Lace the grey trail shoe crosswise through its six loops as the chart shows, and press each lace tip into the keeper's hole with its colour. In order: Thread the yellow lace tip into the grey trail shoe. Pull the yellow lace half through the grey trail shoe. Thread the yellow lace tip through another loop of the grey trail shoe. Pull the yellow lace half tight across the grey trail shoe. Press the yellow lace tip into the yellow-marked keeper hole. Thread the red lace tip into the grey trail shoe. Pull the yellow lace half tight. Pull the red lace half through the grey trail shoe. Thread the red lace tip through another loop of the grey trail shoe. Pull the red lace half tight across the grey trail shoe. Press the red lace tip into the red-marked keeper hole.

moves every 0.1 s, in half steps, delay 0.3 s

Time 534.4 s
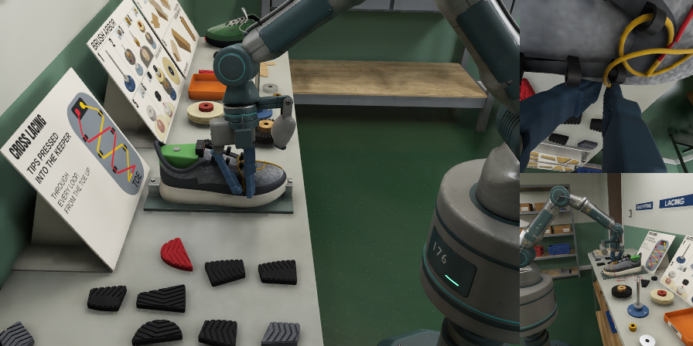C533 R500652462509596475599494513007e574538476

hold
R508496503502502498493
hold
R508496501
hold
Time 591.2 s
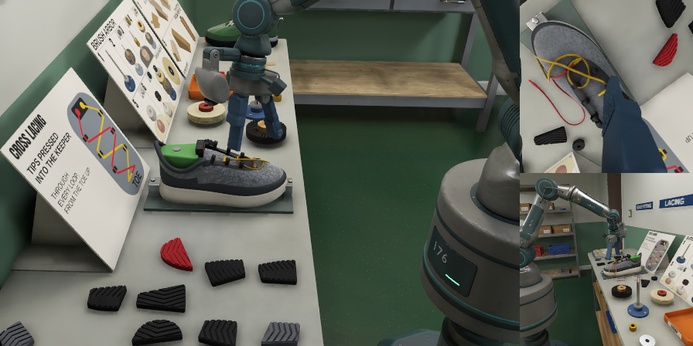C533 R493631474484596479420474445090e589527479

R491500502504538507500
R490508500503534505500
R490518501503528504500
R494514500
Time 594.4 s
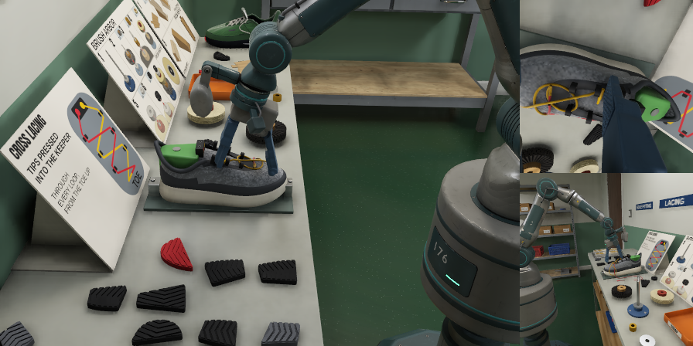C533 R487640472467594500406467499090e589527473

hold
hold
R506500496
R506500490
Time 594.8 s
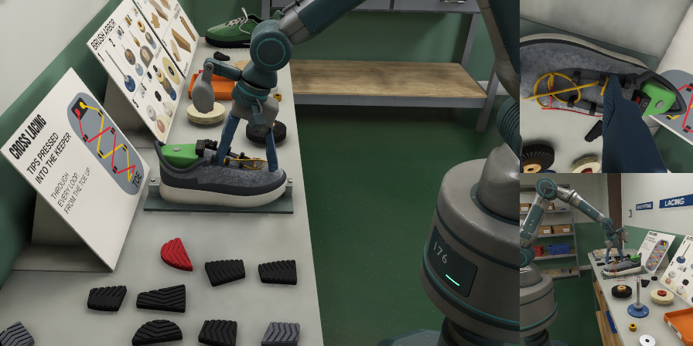C533 R487640475466594500406466499090e589527474

R506500484
R506500480
R506500480
R506500482
R506500482
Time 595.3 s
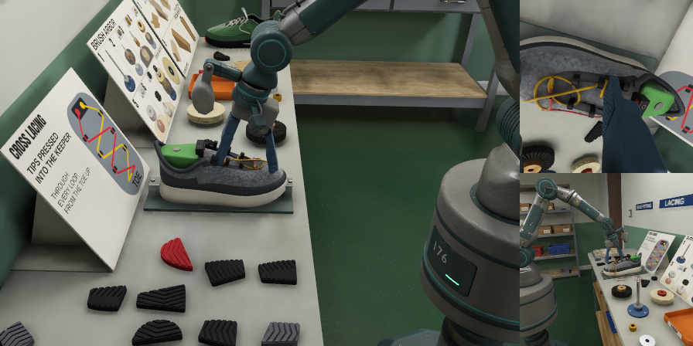C533 R487640474466594500406466500090e589527474

R504500482
hold
hold
hold
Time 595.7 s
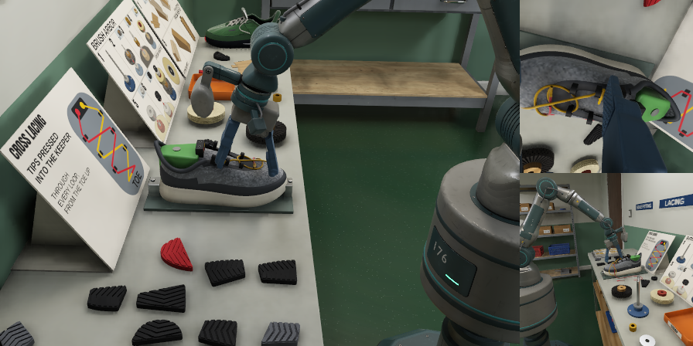C533 R487640470466594500406466499090e589527473

R502498504498504500500
R498496514496510500500
R498498524496516500500
R501498530494518500500
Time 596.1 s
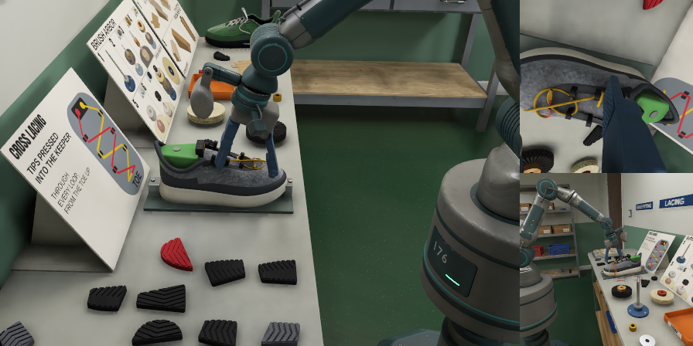C533 R487640470466594500406466500090e589527472

R503500522496512500500
R507502509
R506502499
R506500495
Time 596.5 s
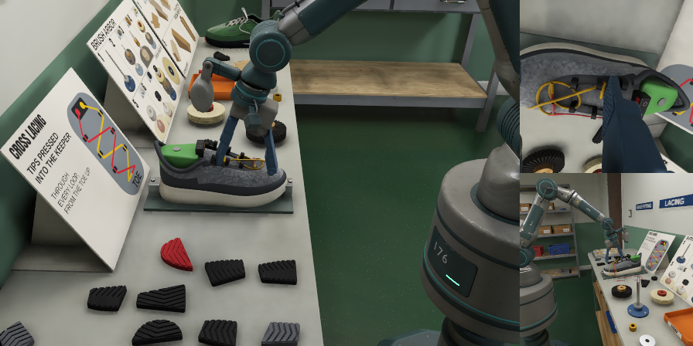C533 R487640474467594500406467511090e589527474

R505500491
R505500489
R505500489
hold
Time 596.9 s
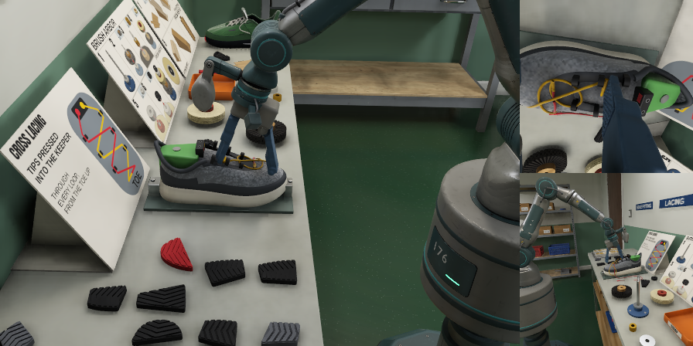C533 R487640475466594500407466512090e589527474

hold
hold
R505500491
R505498489502498500500
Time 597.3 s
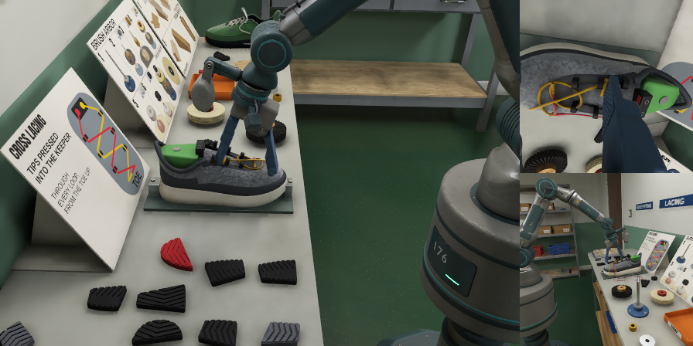C533 R487640474466594501407466512090e589527474

R505498489502496500500
R505496489500494498500
R505496489500494498500
R505498489502494500500
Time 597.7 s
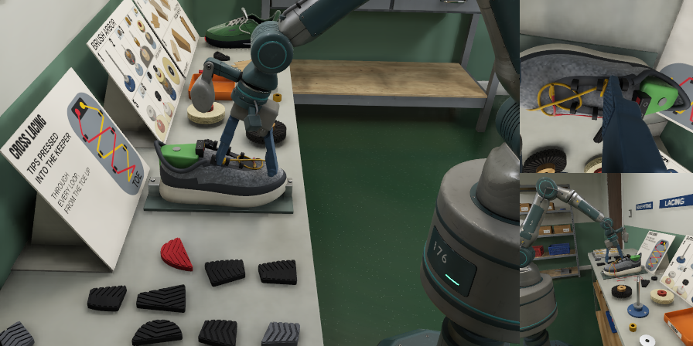C533 R487640473466594501407466511090e589527473

hold
hold
hold
hold
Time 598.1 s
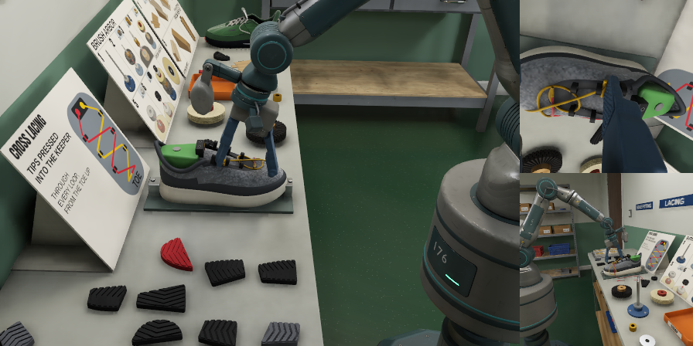C533 R487639472466594501406466507090e589527473

hold
R505498492500498500500
R505498488502494500500
R507500486
R505500486502496498500
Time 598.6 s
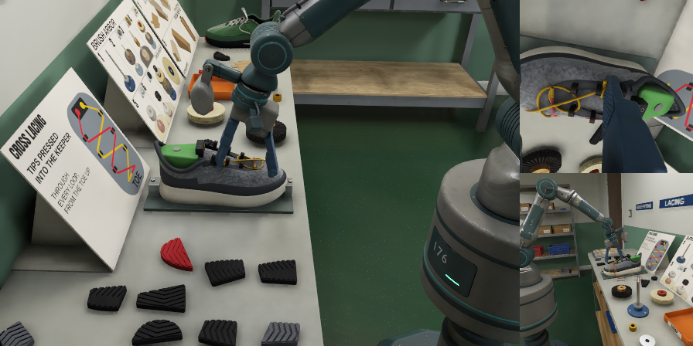C533 R487639471466594500406466507090e589527473

R507502486500496498500
R507502486500496500500
hold
hold
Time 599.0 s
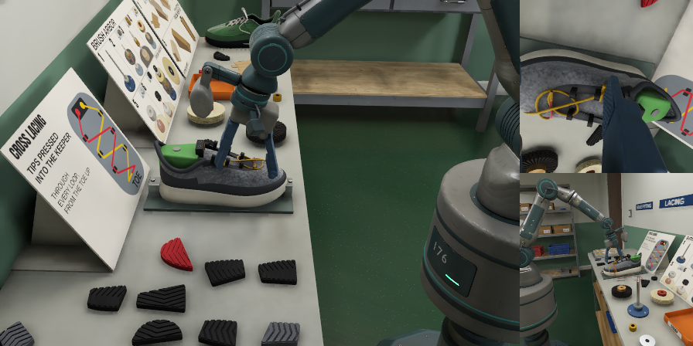C533 R487640469467594501406467503090e589527472

hold
hold
hold
R502498498
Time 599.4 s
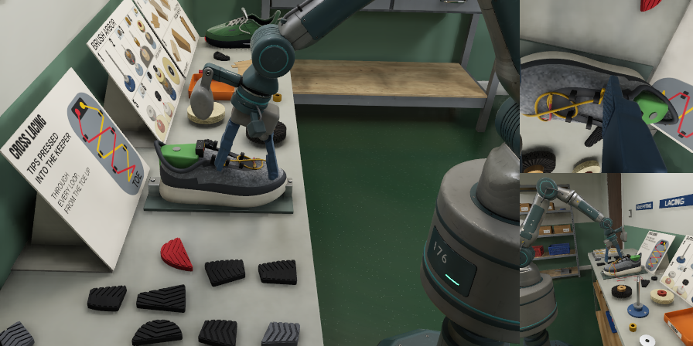C533 R487640468466594500406466501090e590527472

R500494502
R502486506498498500500
R508478512494494500500
R514478526484492498500
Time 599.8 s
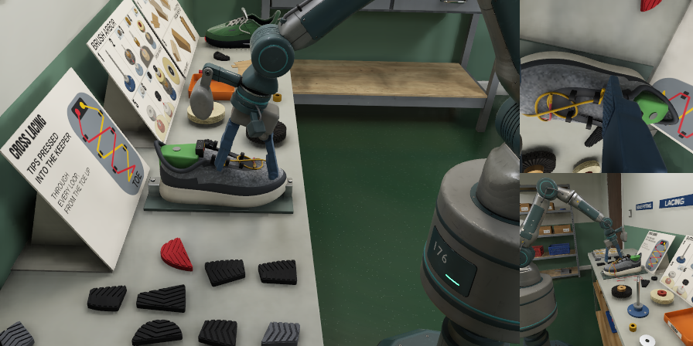C533 R487640468466594500406466501090e589527472

R514482542474490498500
R511484550468490499500
R508486546470490501500
R505492528482494501500
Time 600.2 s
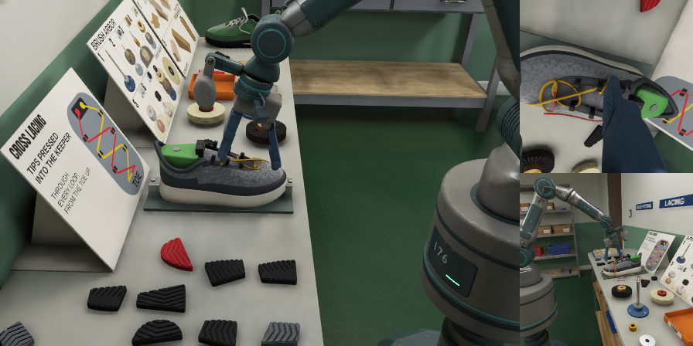C533 R489636472467594491406467500090e591526475

R503496508
hold
R504498496500500500500
hold
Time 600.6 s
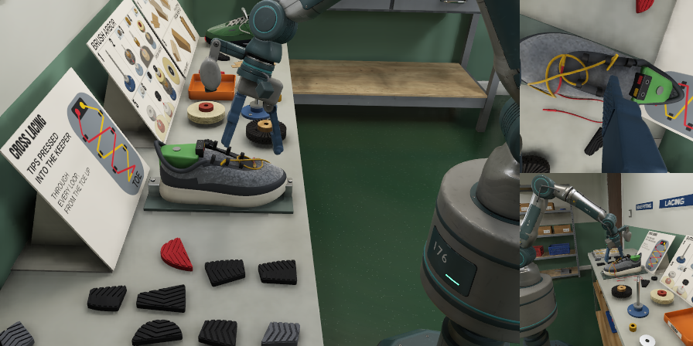C533 R489634481468591473406467501090e591527483

R502498500
R502498500502500500500
R504498498510510497500
R506498498521522494500
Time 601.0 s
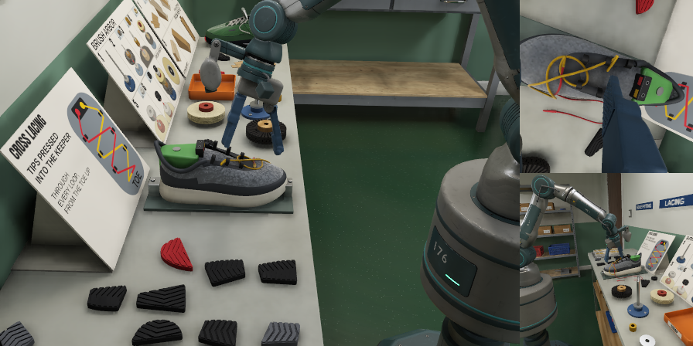C533 R490634480468591473406467501090e591527483

R506498496528528491500
R504498498528530492500
R504500498528528492500
R506500499527528491500
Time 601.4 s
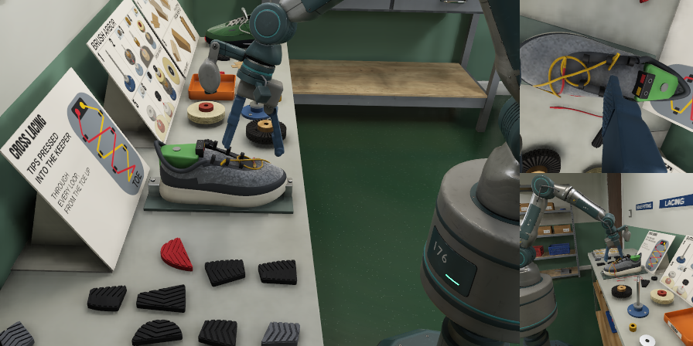C533 R490635480469594485405470507090e592526481

R506498499529530491500
R508498498530532489500
R510500497540540487500
R510498499546546486500
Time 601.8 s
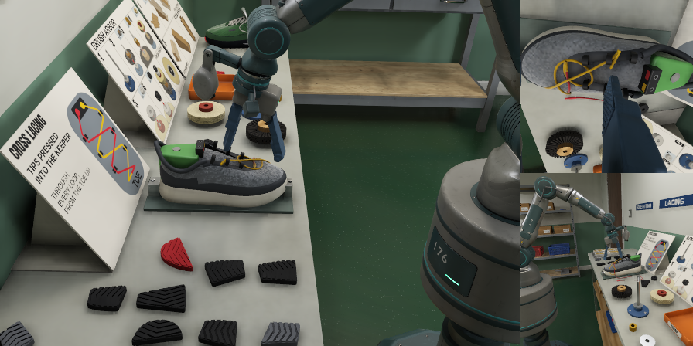C533 R491635480475596511406474522090e591526474

R507496497533532490500
R506496499514514497500
hold
hold
